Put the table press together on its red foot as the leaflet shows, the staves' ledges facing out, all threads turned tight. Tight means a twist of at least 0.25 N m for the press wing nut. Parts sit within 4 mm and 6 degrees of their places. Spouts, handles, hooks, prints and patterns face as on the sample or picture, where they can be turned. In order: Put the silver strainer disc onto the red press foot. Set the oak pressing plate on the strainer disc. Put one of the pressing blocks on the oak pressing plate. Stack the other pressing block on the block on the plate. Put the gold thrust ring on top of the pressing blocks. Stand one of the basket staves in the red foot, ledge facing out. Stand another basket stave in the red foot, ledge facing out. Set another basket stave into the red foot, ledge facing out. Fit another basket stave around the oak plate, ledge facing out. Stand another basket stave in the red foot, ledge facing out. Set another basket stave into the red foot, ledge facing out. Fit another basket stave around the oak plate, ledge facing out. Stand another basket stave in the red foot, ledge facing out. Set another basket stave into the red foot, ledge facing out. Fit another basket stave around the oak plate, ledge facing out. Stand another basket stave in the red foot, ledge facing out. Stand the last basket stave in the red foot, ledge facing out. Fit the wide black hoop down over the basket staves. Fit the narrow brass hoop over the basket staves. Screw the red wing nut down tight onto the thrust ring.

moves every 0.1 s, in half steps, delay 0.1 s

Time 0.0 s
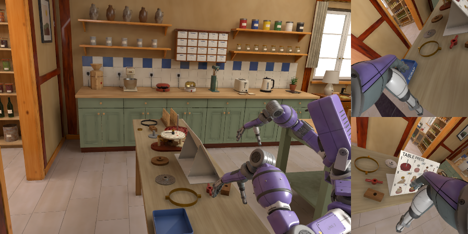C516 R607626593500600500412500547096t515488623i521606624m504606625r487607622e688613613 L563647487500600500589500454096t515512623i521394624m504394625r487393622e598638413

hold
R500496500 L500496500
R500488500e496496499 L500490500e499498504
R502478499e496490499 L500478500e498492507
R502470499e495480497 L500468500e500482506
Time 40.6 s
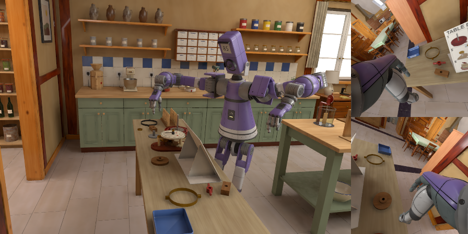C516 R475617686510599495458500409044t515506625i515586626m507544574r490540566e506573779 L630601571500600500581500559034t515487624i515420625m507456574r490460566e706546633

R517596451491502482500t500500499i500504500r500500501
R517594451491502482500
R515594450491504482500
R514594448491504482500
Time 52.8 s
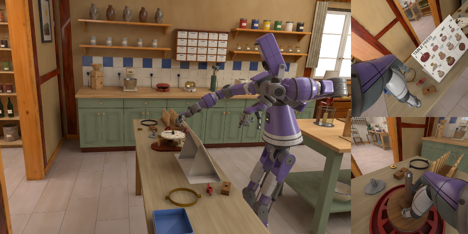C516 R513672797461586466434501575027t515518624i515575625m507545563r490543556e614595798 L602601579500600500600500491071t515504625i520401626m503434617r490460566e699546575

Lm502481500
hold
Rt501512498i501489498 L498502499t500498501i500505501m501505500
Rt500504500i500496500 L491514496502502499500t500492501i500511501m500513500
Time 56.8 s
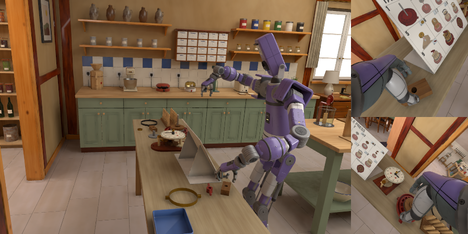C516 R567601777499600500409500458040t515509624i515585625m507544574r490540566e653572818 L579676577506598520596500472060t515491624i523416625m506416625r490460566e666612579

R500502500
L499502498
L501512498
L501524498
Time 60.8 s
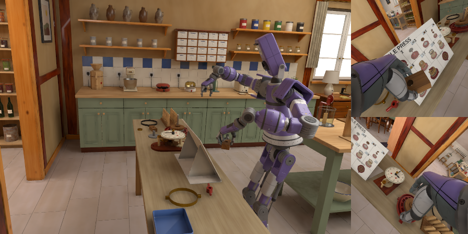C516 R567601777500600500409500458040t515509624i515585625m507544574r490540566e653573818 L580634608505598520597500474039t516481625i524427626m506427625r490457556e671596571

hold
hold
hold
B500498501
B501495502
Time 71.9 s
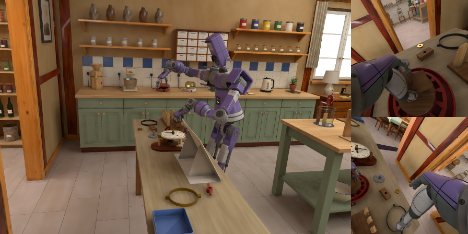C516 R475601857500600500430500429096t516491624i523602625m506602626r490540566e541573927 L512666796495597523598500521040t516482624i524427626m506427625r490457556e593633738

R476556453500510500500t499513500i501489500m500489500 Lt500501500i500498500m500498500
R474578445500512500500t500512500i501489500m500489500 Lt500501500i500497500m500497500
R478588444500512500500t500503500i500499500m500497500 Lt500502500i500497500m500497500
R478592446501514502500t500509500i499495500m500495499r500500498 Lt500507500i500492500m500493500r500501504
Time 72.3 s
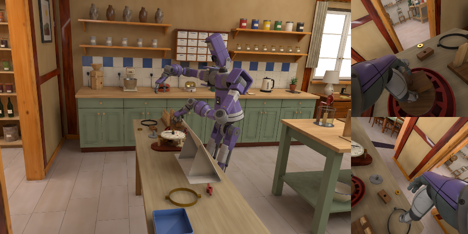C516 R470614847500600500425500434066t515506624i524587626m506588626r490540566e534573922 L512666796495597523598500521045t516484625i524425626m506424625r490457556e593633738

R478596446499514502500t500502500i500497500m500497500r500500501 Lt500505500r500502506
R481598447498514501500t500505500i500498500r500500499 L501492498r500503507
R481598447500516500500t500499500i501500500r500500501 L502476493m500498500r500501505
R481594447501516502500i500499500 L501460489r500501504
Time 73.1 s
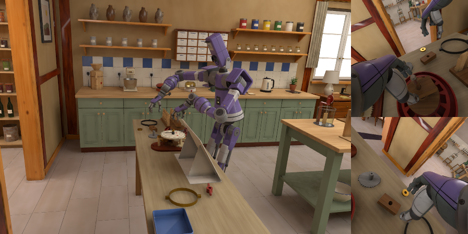C516 R462654825500600500412500452060t515509624i524584626m506584626r490540566e515581903 L513654791495597523598500521057t515489625i524417626m506418625r490460566e592630735

R490596463501514502500 L530458415498502499500
R493584477501510502500 L536458409e545462431
R497564488501506502500 L541460409496502499500
R497540497 L545460408495502497500
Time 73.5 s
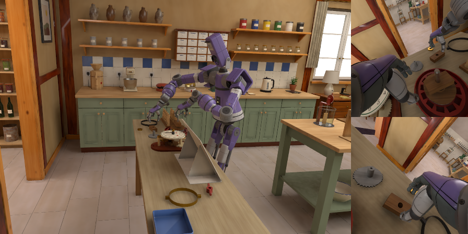C516 R460673818500600500409500460060t515509624i524584626m506584626r490540566e510591891 L520645773495598521598500520056t515489625i524417626m506418625r490460566e599624723

L547460410495502497500
R500502500 L549464409496500499500
L551464409496500499500
L552464411495500497500
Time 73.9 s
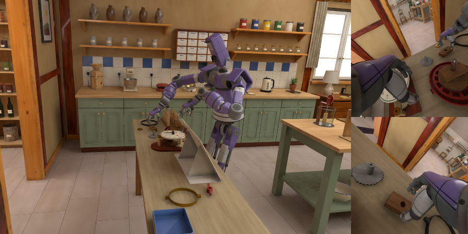C516 R460676818500600500408500460060t515509624i524584626m506584626r490540566e510593889 L530637754496598518598501519056t515489625i524417626m506418625r490460566e613615710

L550462413495500497500
L553462414493500498500
L553464416
L555462416496498499500
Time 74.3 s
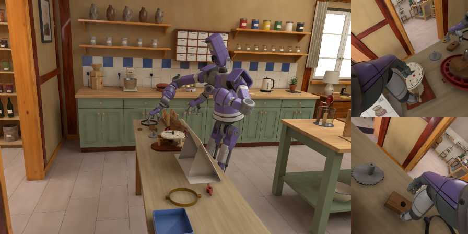C516 R460676818500600500408500460060t515509624i524584626m506584626r490540566e510594889 L541629736497599514598500519056t515489625i524417626m506418625r490460566e630604703

R500500500 L555460416494498500500
L556460418493498498500
L558460417495498497500
L558458419495496497500
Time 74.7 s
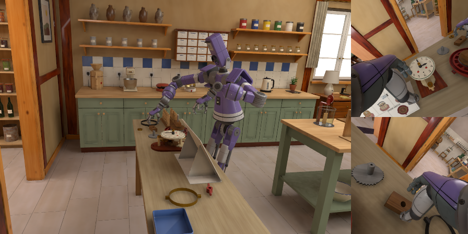C516 R460676818500600500408500460060t515509624i524584626m506584626r490540566e510594889 L553621718498600510598500520056t515489625i524417626m506418625r490460566e647590701

L558456419494496500500
L559456423494496500500
L561454422493496498500
L560454425493494498500e549438532
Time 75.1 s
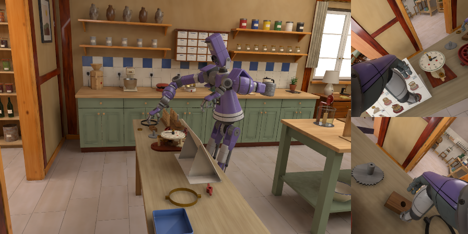C516 R460676818500600500408500460060t515509624i524584626m506584626r490540566e510594889 L565611701498600505597501523056t515489625i524417626m506418625r490460566e663572705

L557456430493494498500e537454529
L550460442495494497500
L539470460
L523482477498498499500
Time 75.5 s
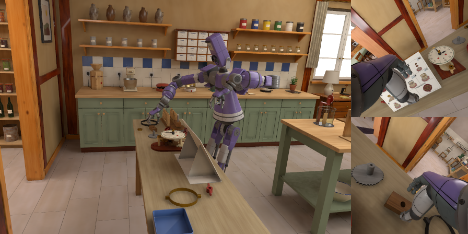C516 R460676818500600500408500460060t515509624i524584626m506584626r490540566e510593889 L576602687500600501596500526056t515489625i524417626m506418625r490460566e671560711

L509492489
hold
hold
hold
R498512501
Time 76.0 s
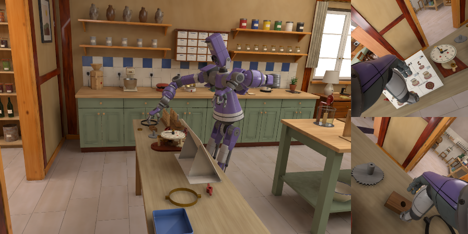C516 R460676818500600500408500460060t515509624i524584626m506584626r490540566e510593889 L579601685500600500596500527056t515489625i524417626m506418625r490460566e673558713

R496526501
R496538501e496512487
R494542502
R496540501
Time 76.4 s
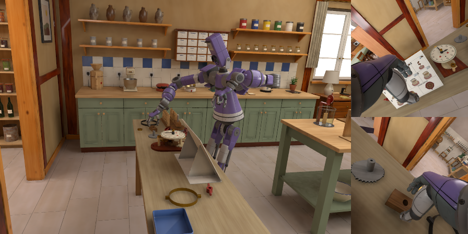C516 R459682818500600500408500460060t515509624i524584626m506584626r490540566e509595887 L578601685500600500596500527056t515489625i524417626m506418625r490460566e673559713

R498530501
R500518500
hold
hold
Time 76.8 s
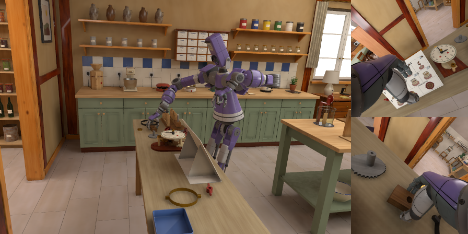C516 R459687818500600500408500460060t515509624i524584626m506584626r490540566e509599885 L578601685500600500596500527056t515489625i524417626m506418625r490460566e673559713

hold
Rt500505500i500496500m500495500
hold
Ri500496500m500495500
Rt500504500i500495500m500495500
Rt500504500i500495500m500495500
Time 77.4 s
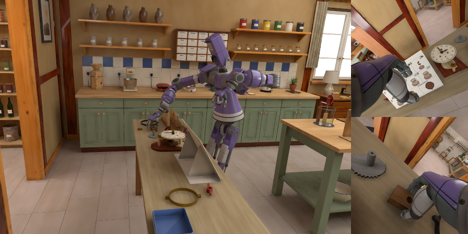C516 R459687818500600500408500460051t515514625i524581626m506580626r490540566e509599885 L578601685500600500596500527056t515489625i524417626m506418625r490460566e673559713

Rt500504500i500495500m500495500
Rt500504500i500494500m500495500
Rt500504500i500494500m500494500
Rt500499500i500497500m500499500
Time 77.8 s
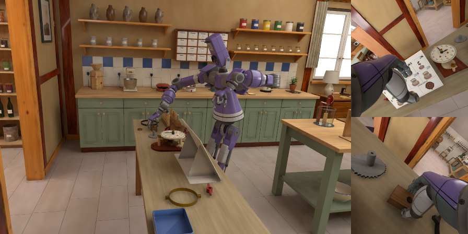C516 R459687818500600500408500460042t515517625i524575626m506574626r490540566e509599885 L578601685500600500596500527056t515489625i524417626m506418625r490460566e673559713

Rt500506499i500498499m500498499
Rt501512498i499496499m500496498r500500497
Rt501517497i499494499m500494498
R500490500i499493499m500493498r500500497
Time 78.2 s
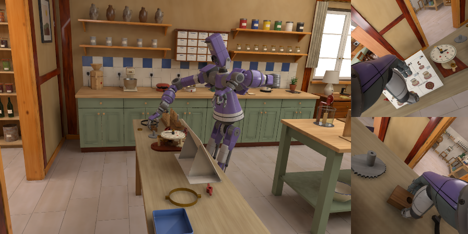C516 R459687818500600500408500460040t515518624i524573626m506573625r490540565e509599885 L578601685500600500596500527056t515489625i524417626m506418625r490460566e673559713

R502474499499498498500i499491498m500492498r500500497
R507452496499490498500
R516432491500480500500r500500497
R527416484498470501500i500492499r500501497
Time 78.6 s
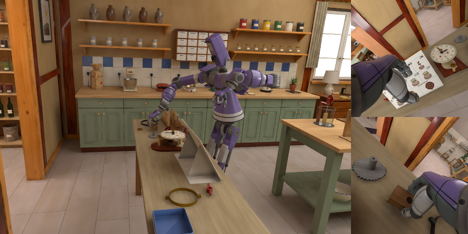C516 R460681817500600500410500456039t515518624i523572625m506572625r490540561e509596887 L578601685500600500596500527056t515489625i524417626m506418625r490460566e673559713

R534414480498464501500e502448531
R541414476500462500500r500501497
R547418474500462500500
R553424473499462498500
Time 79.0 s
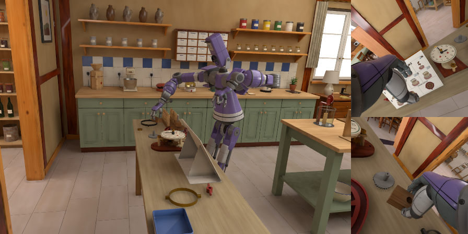C516 R467663813499600500424499435039t515518624i524572626m507573625r490541558e510586893 L578601685500600500596500527056t515489625i524417626m506418625r490460566e673559713

R554426470499462498500r500501499
R556432472499462498500
R560436470500462500500
R565440471500464500500
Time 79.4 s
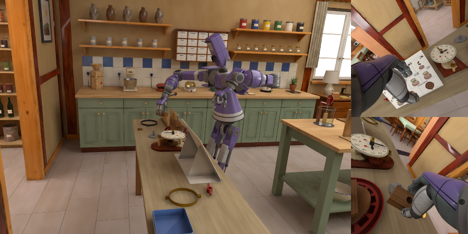C516 R479648807500600499445499417039t515518624i524572626m507573625r490542556e511579897 L578601685500600500596500527056t515489625i524417626m506418625r490460566e673559713

R567444471500464500500
R567452473499462498500e496476495
R570458474499462498500
R567468479500464500500
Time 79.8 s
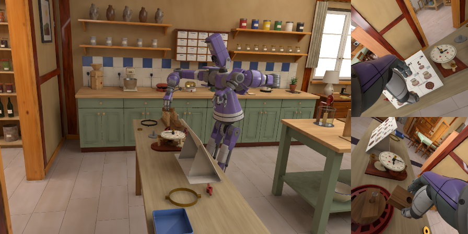C516 R493637801500600499469499405039t515518624i524572626m507573625r490543556e511575897 L578601685500600500596500527056t515489625i524417626m506418625r490460566e673559713

R567474481500462500500
R560484483500462500500
R554498487502462499500
R545510489502464499500
